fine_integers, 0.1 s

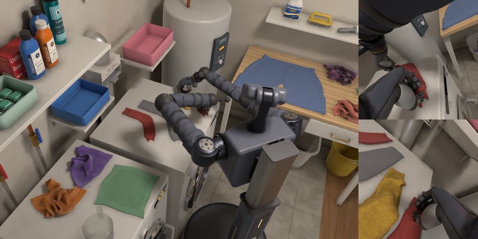R 737 11 865, 2 3 -100, 72 69 3, 15, tips 16 37 121, 21 66 124, 4 69 124, -13 69 122, -28 71 109. L 544 -47 865, 3 -1 -100, -97 24 -3, 14, tips 16 -38 121, 20 -65 124, 4 -69 124, -13 -68 122, -27 -70 109. Base. Camera -680 726 2224, 63 -31 -71, -39 -92 6
73654,1105,86495,12233,28806,510,1496,1610,3737,12104,2059,6561,12417,422,6906,12413,-1257,6871,12188,-2777,7090,10939,54439,-4698,86514,-19263,24543,-394,1423,1624,-3768,12093,2042,-6512,12397,398,-6869,12400,-1292,-6784,12206,-2730,-7013,10919,0,0,0

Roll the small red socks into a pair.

73474,987,86502,12242,28808,538,661,1614,4214,12007,2059,6066,12313,422,6511,12417,-1257,6415,12188,-2777,6632,10939,54630,-4803,86553,-19256,24546,-403,679,1621,-4190,11997,2050,-6067,12340,401,-6472,12393,-1291,-6390,12205,-2730,-6614,10919,-1,0,-3
